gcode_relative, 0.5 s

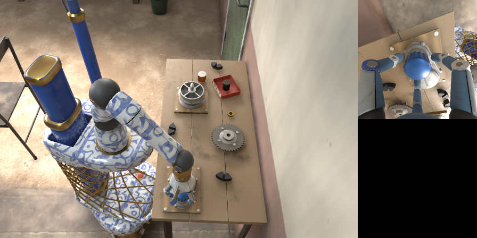R 444 -161 81, 0 -1 -100, -85 53 -1, 67, tips 0 -42 146, 36 21 146, -36 20 146. Base. Camera 590 -625 1202, -20 57 -80, 95 32 0

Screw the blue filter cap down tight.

G91 G1 X0.0 Y0.0 Z0.0 A0.0 B0.0 C0.0 S53.3
M100 (thumb) 0.0 7.2 0.0
M100 (index) -7.4 -4.8 -0.2
M100 (middle) 7.1 -3.8 -0.2
